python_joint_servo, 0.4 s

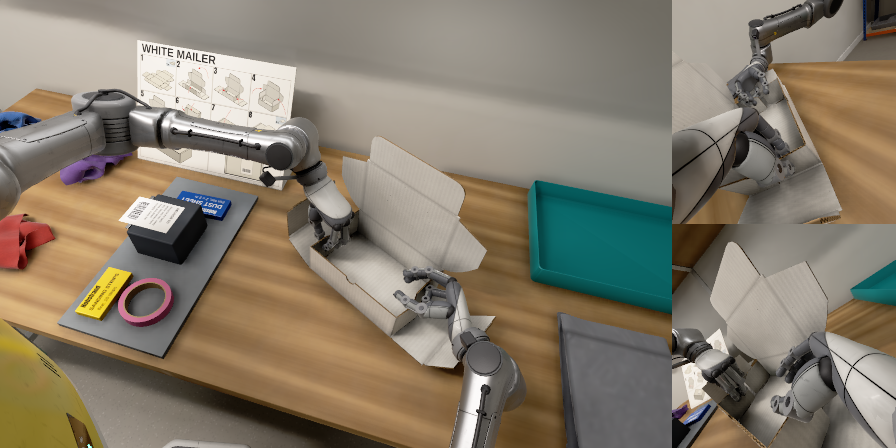R joints 25 24 -21 88 96 -49 13, 634 -32 75, -29 91 -29, 94 32 7, 28, tips 15 29 134, 25 73 135, 6 73 135, -10 44 71. L joints 48 52 -55 102 89 -60 -30, 595 164 53, -8 2 -100, -17 98 3, 0, tips 17 -42 134, 23 -56 135, 4 -59 135, -11 -46 60. Torso joints 762. Base. Camera 233 -254 754, 45 48 -76, 75 -66 3
right.servo_j([0.444, 0.417, -0.369, 1.532, 1.667, -0.855, 0.229])
right.gripper.move(0.028)
right.move_thumb(0.015, 0.029, 0.134)
right.move_index(0.025, 0.073, 0.135)
right.move_middle(0.006, 0.073, 0.135)
right.move_ring(-0.010, 0.044, 0.071)
left.servo_j([0.839, 0.901, -0.962, 1.782, 1.549, -1.041, -0.520])
left.gripper.move(0.000)
left.move_thumb(0.017, -0.042, 0.134)
left.move_index(0.023, -0.056, 0.135)
left.move_middle(0.004, -0.059, 0.135)
left.move_ring(-0.011, -0.046, 0.060)
torso.move(0.762)
base.move(0.000, 0.000, 0.000)

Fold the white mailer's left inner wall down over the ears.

right.servo_j([0.439, 0.402, -0.354, 1.494, 1.702, -0.871, 0.183])
right.gripper.move(0.031)
right.move_thumb(0.015, 0.027, 0.134)
right.move_middle(0.004, 0.074, 0.136)
right.move_ring(-0.010, 0.044, 0.072)
left.servo_j([0.880, 0.991, -0.908, 1.858, 1.625, -1.062, -0.505])
left.gripper.move(0.001)
left.move_index(0.022, -0.059, 0.134)
left.move_middle(0.007, -0.061, 0.135)
torso.move(0.760)
base.move(0.000, 0.000, -0.001)
